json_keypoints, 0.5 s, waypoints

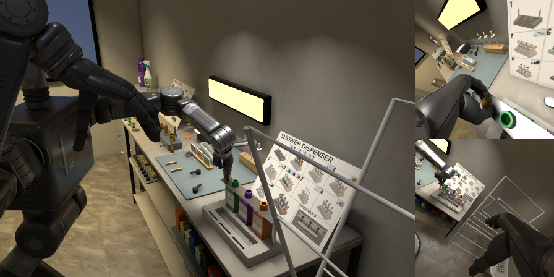R 323 -345 548, 0 0 -100, 89 45 0, 96, tips 15 -12 123, 21 106 124, 4 106 125, -13 107 122, -28 104 102. L 533 239 156, 1 0 -100, -4 -100 0, 24, tips 15 -27 124, 23 -66 125, 6 -66 126, -10 -40 66, -21 -40 59. Base. Camera 488 -823 736, -2 93 -37, 100 2 -2
{"right": {"points": [323.5, -345.1, 667.6, 271.5, -370.8, 547.6, 375.2, -318.9, 547.5], "thumb": [15.0, -12.1, 123.1], "index": [21.1, 105.7, 124.2], "middle": [4.0, 106.3, 125.3], "ring": [-12.5, 106.7, 121.6], "little": [-28.2, 104.4, 102.2]}, "left": {"points": [532.0, 238.7, 275.9, 531.8, 216.8, 155.9, 533.5, 260.9, 156.0], "thumb": [14.8, -27.4, 124.2], "index": [23.4, -66.5, 125.0], "middle": [6.3, -66.3, 125.8], "ring": [-9.8, -40.5, 65.8], "little": [-21.5, -39.5, 59.4]}, "base": [0.0, 0.0, 0.000]}

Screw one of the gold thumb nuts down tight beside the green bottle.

{"right": {"points": [322.7, -344.2, 667.9, 270.7, -370.0, 547.8, 374.4, -318.0, 547.9], "thumb": [14.9, -12.0, 123.1]}, "left": {"points": [531.5, 238.8, 275.3, 530.4, 227.6, 155.3, 532.7, 251.0, 155.4], "thumb": [16.9, -49.2, 117.4], "index": [22.2, -56.4, 122.9], "middle": [5.4, -54.3, 121.4], "ring": [-9.8, -40.5, 62.8], "little": [-21.0, -39.5, 56.3]}, "base": [0.0, 0.1, 0.000]}
